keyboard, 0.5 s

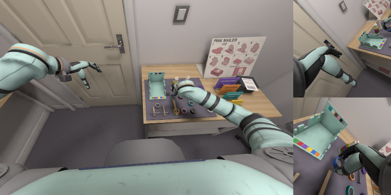R 187 546 376, 0 100 0, 12 0 99, 31, tips 13 18 104, 20 60 105, 5 62 105. L -243 336 318, 19 98 4, -30 10 -95, 81, tips 13 10 103, 18 -89 104, 3 -90 105. Base. Camera 1434, 0 84 54, 100 0 0

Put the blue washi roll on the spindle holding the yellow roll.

R> d51 r54 w77 x16 thumb -2 -2 1
